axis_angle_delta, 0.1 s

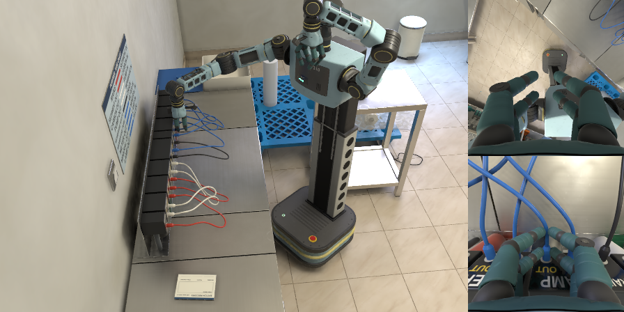R 586 -397 1029, -1 1 -100, 57 82 0, 2, tips 19 -8 131, 19 11 132, -19 13 131, -19 -10 130. L 316 157 1500, 0 0 -100, 0 -100 0, 22, tips 19 19 131, 19 -19 131, -19 -19 131, -19 19 132. Base. Camera 1409 1104 2325, -45 -60 -67, -77 64 -6

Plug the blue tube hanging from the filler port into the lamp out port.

right position: 0.2 0.0 -0.1; rotation: 0.53 -0.84 -0.12 0.1; gripper: 0.0; thumb: 0.0 1.0 -0.7; index: 0.0 -1.8 -1.1; middle: 0.0 -1.6 -0.9; ring: 0.0 1.4 -0.8
left position: 0.1 0.0 0.0; gripper: 2.2; thumb: 0.0 0.0 0.1; index: 0.0 -0.1 0.0
base: 0.0 0.0 0.0
